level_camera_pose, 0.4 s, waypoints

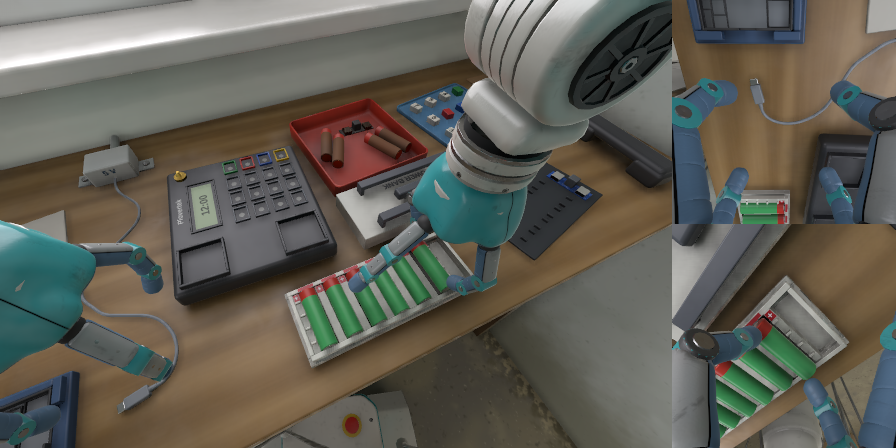R 107 270 160, -1 100 1, 41 1 -91, 50, tips 0 -31 123, 96 0 109, 0 32 123, -96 0 109. L -182 238 62, -1 100 0, -94 -1 35, 91, tips 0 52 123, 52 0 123, 0 -52 123, -52 0 123. Base. Head -7 53. Camera 312, 0 80 60, 100 0 0
R527567290499600501541501409050t500500500i500500500m500500500r500500500 L454559266499600500406499535091t500500500i500500500m500500500r500500500 B500500500 E500500

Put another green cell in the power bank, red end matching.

R527569290500600500541500409038t500505498i497500502m500492498r503500503 L455559266499600500406499535091t500501500
